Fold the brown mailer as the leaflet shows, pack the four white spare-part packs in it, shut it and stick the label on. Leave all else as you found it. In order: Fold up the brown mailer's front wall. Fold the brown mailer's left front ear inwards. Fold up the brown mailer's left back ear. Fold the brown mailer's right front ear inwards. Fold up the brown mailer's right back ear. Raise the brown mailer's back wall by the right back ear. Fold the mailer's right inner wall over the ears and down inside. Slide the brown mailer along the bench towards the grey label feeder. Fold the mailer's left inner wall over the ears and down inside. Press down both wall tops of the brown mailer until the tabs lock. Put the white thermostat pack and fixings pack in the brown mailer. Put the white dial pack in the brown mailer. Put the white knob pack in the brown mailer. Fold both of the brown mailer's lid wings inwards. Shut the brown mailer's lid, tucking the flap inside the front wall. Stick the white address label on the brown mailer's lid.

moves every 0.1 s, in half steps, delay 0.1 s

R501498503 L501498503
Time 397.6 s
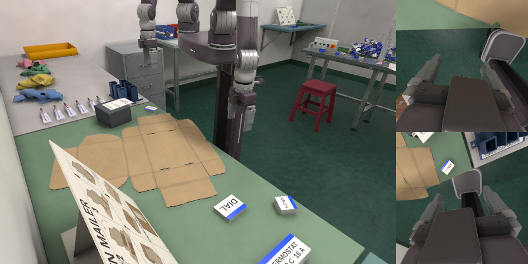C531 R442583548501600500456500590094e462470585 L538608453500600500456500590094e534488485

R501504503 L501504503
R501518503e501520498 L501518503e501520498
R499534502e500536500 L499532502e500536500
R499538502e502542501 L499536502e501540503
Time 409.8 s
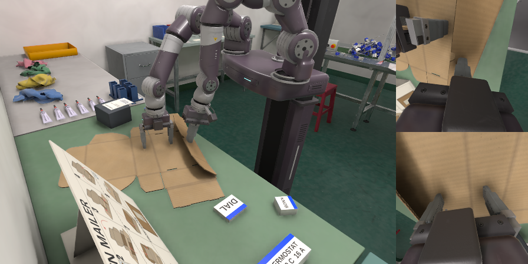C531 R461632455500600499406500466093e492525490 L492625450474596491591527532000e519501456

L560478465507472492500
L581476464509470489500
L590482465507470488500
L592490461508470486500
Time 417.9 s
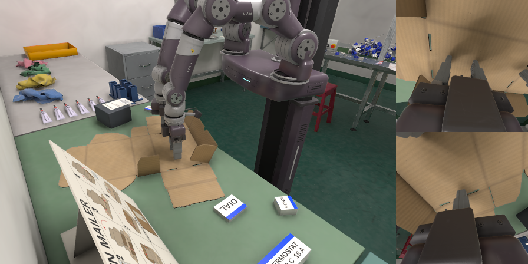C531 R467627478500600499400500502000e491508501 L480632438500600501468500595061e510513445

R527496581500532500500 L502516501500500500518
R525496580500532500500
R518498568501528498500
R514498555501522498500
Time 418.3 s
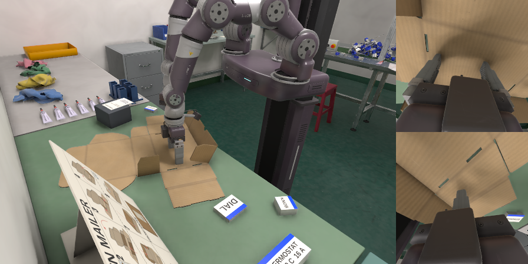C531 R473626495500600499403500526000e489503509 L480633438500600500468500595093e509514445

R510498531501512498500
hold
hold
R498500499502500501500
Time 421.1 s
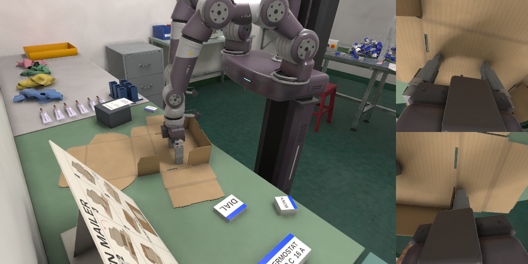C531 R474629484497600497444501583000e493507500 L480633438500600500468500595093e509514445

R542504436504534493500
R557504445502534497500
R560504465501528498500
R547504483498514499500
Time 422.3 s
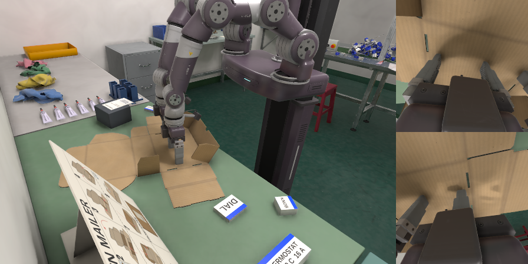C531 R465630475500600500469500595000e490513498 L480633438500600500468500595093e509513445

R410498559
R409498561
R418502557503500502500
R431510548
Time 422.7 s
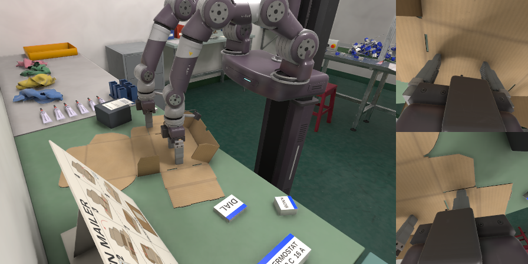C531 R443629488500600501469499595000e477518510 L480633438500600500468500595093e509513445

R449516535
R474520517
R494518499
R507508481
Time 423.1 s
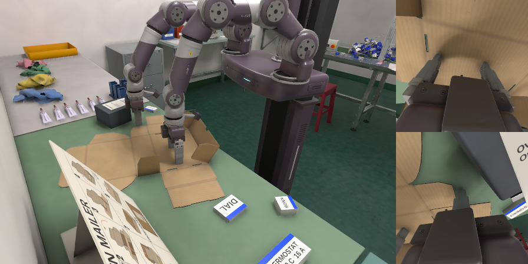C531 R434633494500600502469498595000e474523513 L480633438500600500468500595093e509514445

R509506473
R507506481
hold
hold
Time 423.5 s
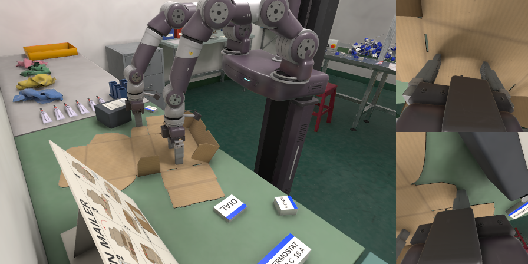C531 R435633492499600503469497595000e475523511 L480633438500600500468500595093e509514445

R504496489484500495500
R505486491469502489500
R505480491466502487500
R505478491469500489500
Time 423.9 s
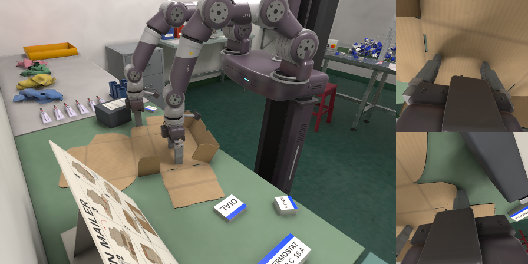C531 R435631491504599489469512595000e473521517 L479633438500600500468500595093e509513445

R508474486481500493500
R509466480
R511460469508500502500 L505516499
R513462461519500507500
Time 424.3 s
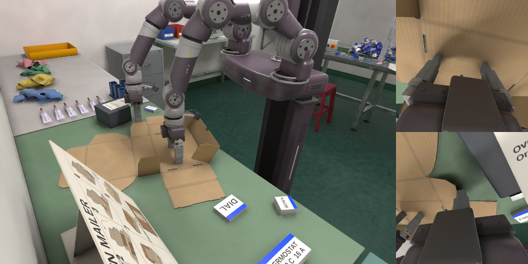C531 R436624489507597479470522593000e474516518 L479633438500600500468500595094e509514445

R519466448524500510500
R521476436524498510500
R523488428518498508500
R524502424509500505500
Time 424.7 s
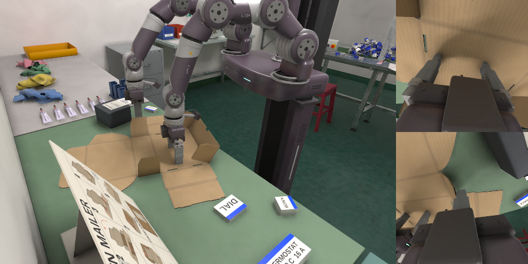C531 R439618479501600497469503595000e481513506 L479633438500600500468500595094e509513445

R524526426503500502500
R522544434
R520554447
R510554459
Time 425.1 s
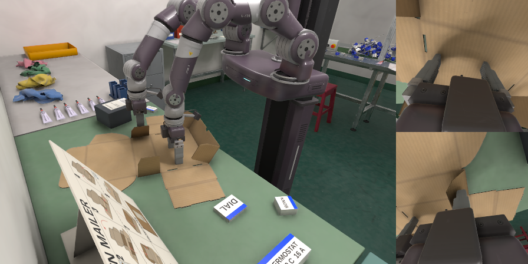C531 R444622465500600500469500595000e484520498 L479633438500600500468500595094e509514445

R479528476495500504500
R445494491491500508500
R423478501488500512500
R418474510490500513500
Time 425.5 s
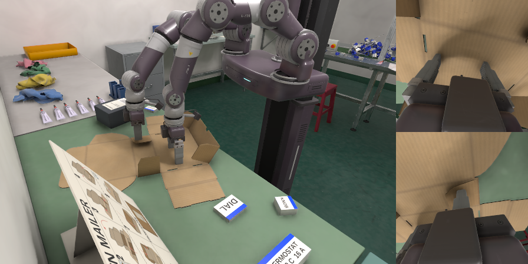C531 R438628460497600496469502595000e481530498 L479633438500600500468500595094e509513445

R437474528492500514500
R463478543493500512500
R484486532
R496494511
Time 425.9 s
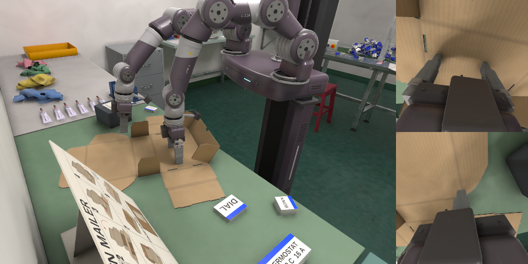C531 R426623466488599490468505595000e478525503 L479633438500600500468500595094e509514445

hold
hold
hold
hold
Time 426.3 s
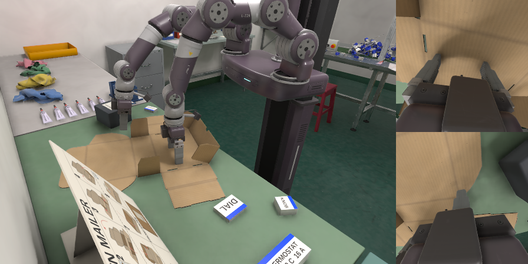C531 R426623467488599491468505595000e478525503 L479633438500600500468500595094e509513445

R503500499 L505518499
R512502503 L504520498498500499500
R522500506501500503500 L501524498497500498500
R522490506 L501526498
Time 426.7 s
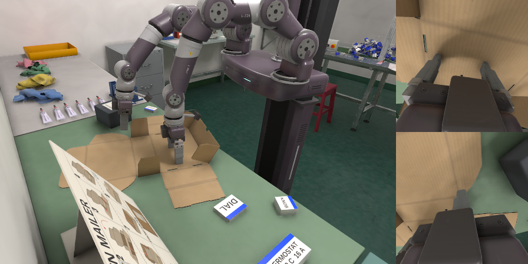C531 R427623467487599491468505595000e479523503 L479633438500600500468500595094e509514445

R518482506
R515480506498500499500
R515478506
R521478508500500500500
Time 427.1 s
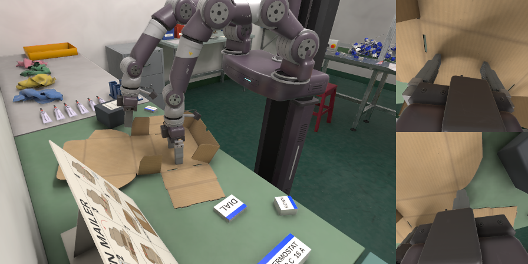C531 R431619468485598490468505595000e481516504 L479633438500600500468500595094e509514445

R526478511
R532482512501500498500
R534484513
R524494510
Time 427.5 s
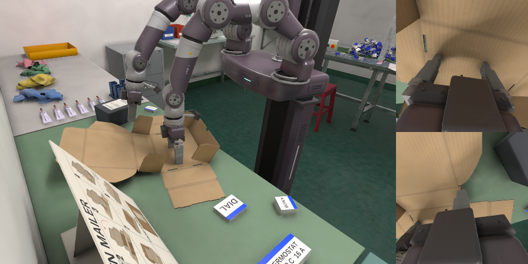C531 R435613470484598489468506595000e485508505 L479633438500600500468500595094e509514445

hold
R506506501
hold
R508506502499500497500
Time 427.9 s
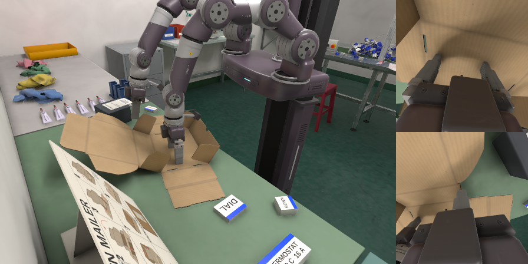C531 R437612471484598489468505595000e485507505 L479633438500600500468500595094e509514445

R524500510
R543496518500500500500
R557498522500500500500
R564504521498500499500
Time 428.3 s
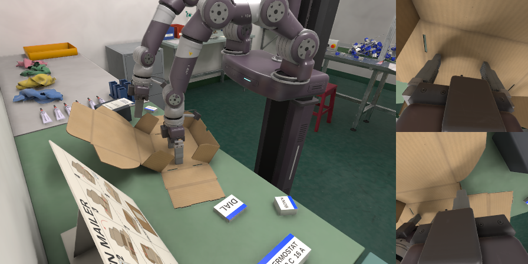C531 R443610473482598488469506595000e489501507 L479633438500600500468500595094e509514445

R566516522497498498500
R560522521497498501500
R537520512500500500500
R514512504
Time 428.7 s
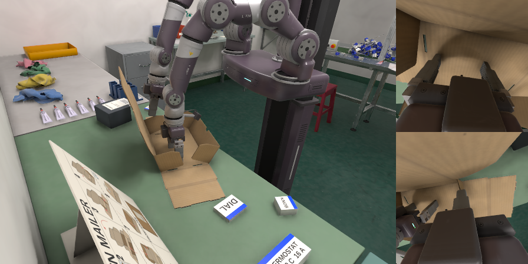C531 R456612477481597485468508594000e493497507 L479633438500600500468500595094e509514445

R502506501
hold
L501524498
R500506500 L501514498
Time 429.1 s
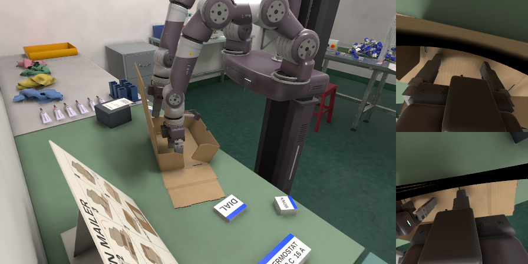C531 R456613477481597485468508594000e493497507 L479633438500600500468500595094e509514445

R503508499 L502500497496500500460
L504466493495500509460
L507430488492500518460
L511404481492500525482
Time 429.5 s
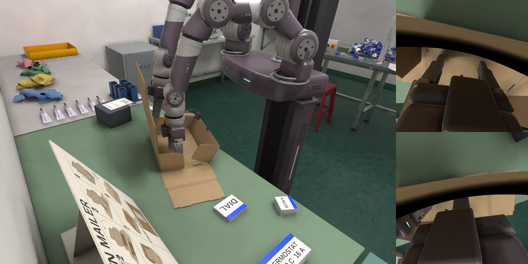C531 R457613477482597486468508595000e493497507 L479628437495600498468501595054e513506446

L519402472492500525480
L533428459490500524500
L549454452488500525500
L559476451487500522500
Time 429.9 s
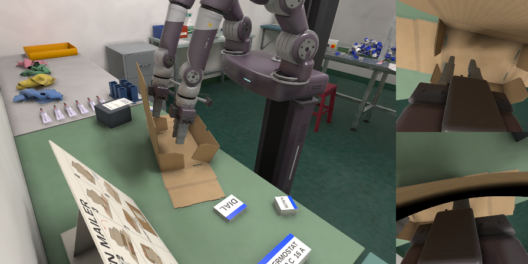C531 R457613477482597486468508595000e493497507 L485611430476597491468501595034e529492444

L563494451485500517500
L547502463487498511500
L523502481
L506500494
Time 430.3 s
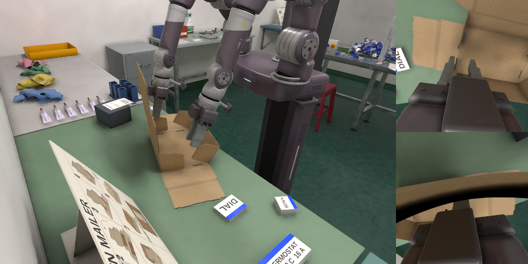C531 R457613477482597486468508595000e493497507 L495609422465592484468504595034e545495446

Le507506504
Le498500499
hold
hold
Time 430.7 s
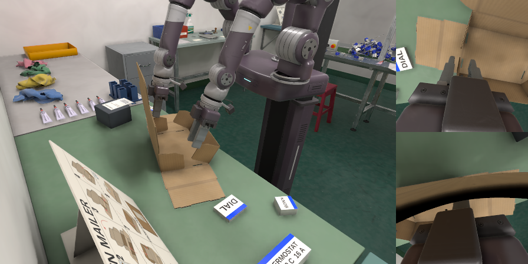C531 R457613477482597486468508594000e493497507 L496609421465592483467505594034e549497447

L500506500
L501536498502502501500
L504568498505502503506
L504580498507502504500
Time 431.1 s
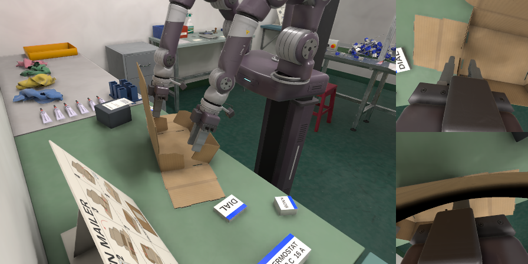C531 R457613477482597486468508594000e493497507 L496617421464592484468504595040e543501443

L501576498507502504500
L483554497
L465530496500500500478
L459518495
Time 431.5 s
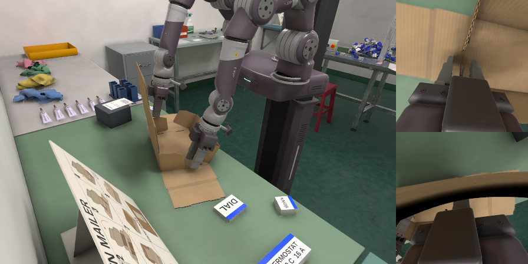C531 R457613477482597486468508595000e493497507 L492629420463592488469500595035e535511438

L465520496500500500500
L479520497
L491518499501500503489
L501518503
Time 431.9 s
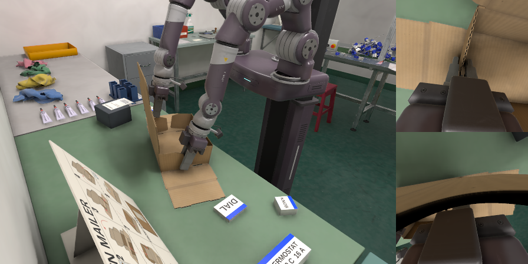C531 R457613477482597486468508594000e493497507 L486631419464592488469500595007e530514437

L505520503499500502500
hold
L506520501499500502497
hold
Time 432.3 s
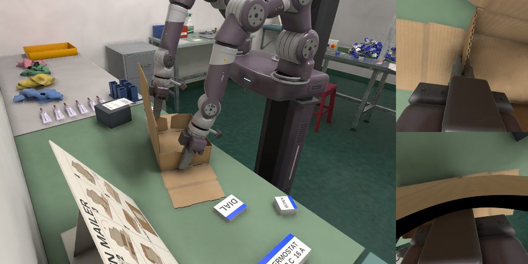C531 R457613477482597486468508594000e493497507 L486631419464592488469500595006e530514437

hold
R491486523504500498500
R487472550508500493500
R485488577511500493500
R490520593514500492500
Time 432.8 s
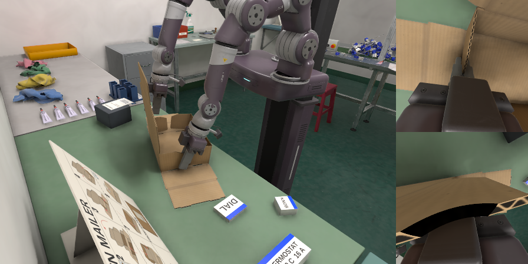C531 R455610484485598489468506595000e491494512 L486631419464592488469500595006e530514437

R493544600512502491500
R497554600511502490500
R500556599511500490500
R500554595511500490500
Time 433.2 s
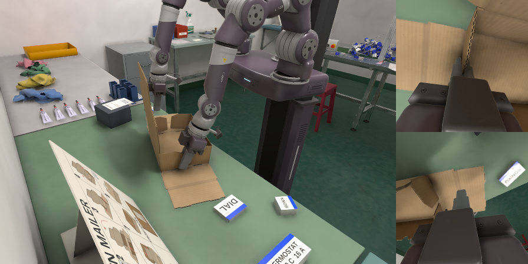C531 R454620506492600497469501595000e483501520 L486631419464592488469500595006e530514437

R501556582508500491500
R499554564507500492500
R499542537
R501526510
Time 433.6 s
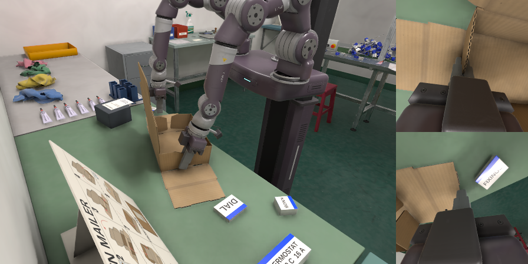C531 R454632522499600502469498595000e476510527 L486631419463592488469500595006e530514437

R505510487
R509506473
R508506475
R506506485
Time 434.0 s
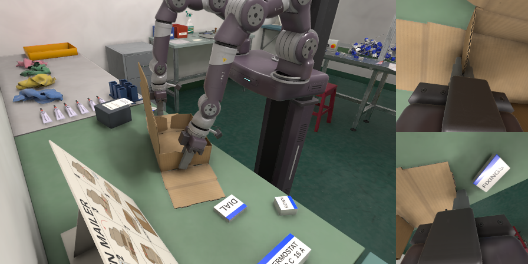C531 R455633520499600503469497595000e476510525 L486631419463592488470500595006e530514437

hold
hold
R506498490487500495500
R504490493476500490500
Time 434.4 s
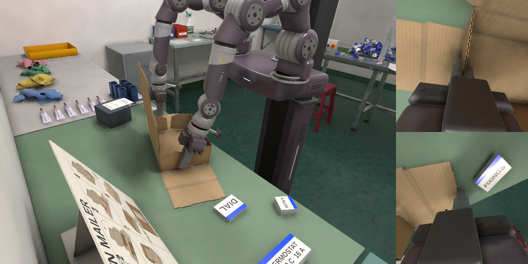C531 R455633520499600503469497595000e476510526 L486631420464592488470500595006e530514437

R503484495469500489500
R502484492468500488500
R504480489469500489500
R506472482473500491500
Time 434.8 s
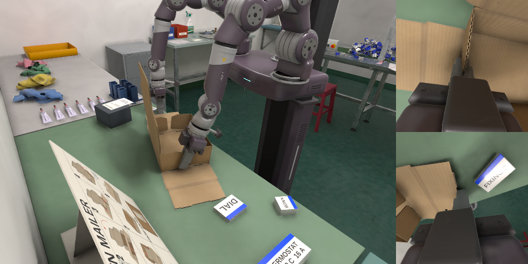C531 R455630519507598480469521593000e476510536 L486632419464592488469500595006e530514437

R510468476476500490500
R514468469476500490500
R517472459474500489500
R519476451474500489500
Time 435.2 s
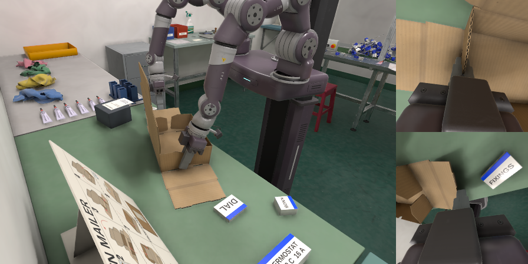C531 R456623515512592462471539587000e477508540 L486632420464592489470500595006e530514437

R512484463481500493500
R505492484
hold
hold
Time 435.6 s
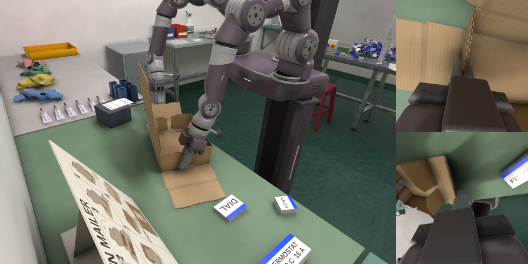C531 R458620510515587453472550582000e478508540 L486631419464592488469500595006e530514437

R506484485
R510466471
R512462468503500499500
R510464467504500500500
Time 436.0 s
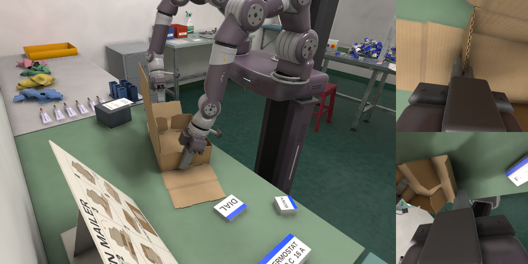C531 R459616506515587453472549582000e480503537 L486632419464592488469500595006e530514437

R510466462508500502500
R512466456513500505500
R512470456515500506500
R512472456517500507524
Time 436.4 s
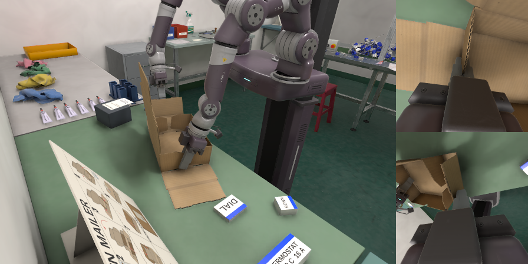C531 R462609499513591460471542586000e486495530 L486632419464592488469500595006e530514437

R511476458523500509500
R513480459529500510533
R512486460532500512500
R509492461532500512522
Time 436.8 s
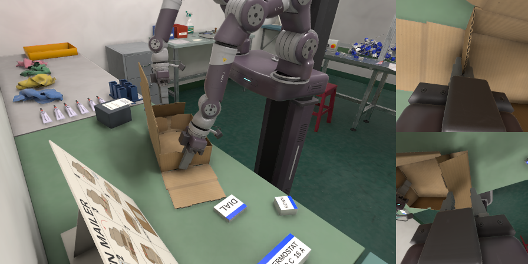C531 R465604490507597478469523592048e493489519 L486631419464592488469500595006e530514437

R508496463531500511500
R507500467524500510500
R505502480515500506500
hold
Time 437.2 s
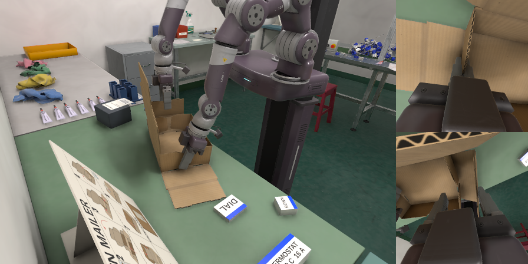C531 R467604484500600499468501595070e497490509 L486631419464592488469500595006e530514437

R500500500
hold
hold
R496484523484500495500
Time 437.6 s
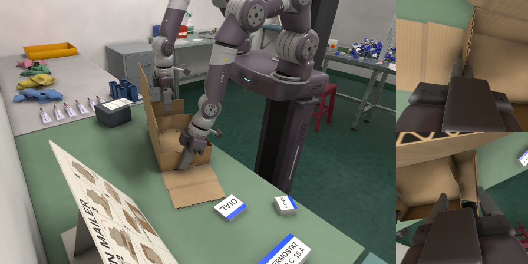C531 R467604483500600500469499595070e497490509 L486631419464592488469500595006e530514437

R491470548469500489489
R481476572465502489500
R473494586466500487476
R471516590464500486500
